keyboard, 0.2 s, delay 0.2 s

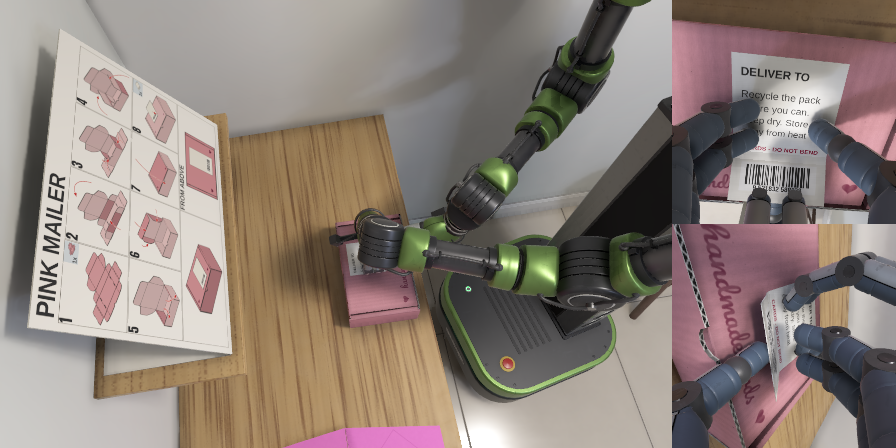R 75 1047 432, -82 56 -12, -56 -83 -6, 17, tips 0 -18 146, 12 16 147, -12 15 147. L 18 1058 426, -4 100 0, -13 0 99, 34, tips 0 26 146, 12 -25 147, -12 -25 147. Base. Camera 1966, -5 90 43, 100 5 0

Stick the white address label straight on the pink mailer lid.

R> d2 x2 L> z2
